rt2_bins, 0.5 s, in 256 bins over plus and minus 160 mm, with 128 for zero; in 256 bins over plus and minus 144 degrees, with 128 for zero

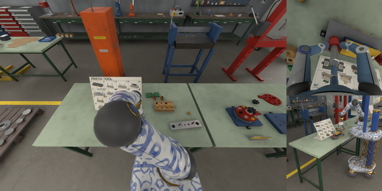R 353 201 945, 1 1 -100, 17 98 1, 34, tips 0 -24 145, 22 13 145, -23 13 145. Base. Head 0 50. Camera 18 152 1604, 65 0 -76, 0 -100 0

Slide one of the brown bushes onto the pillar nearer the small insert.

0 137 123 202 128 128 126 186 128 126 129 130 130 129 127 128 128 128 128 128 128 128
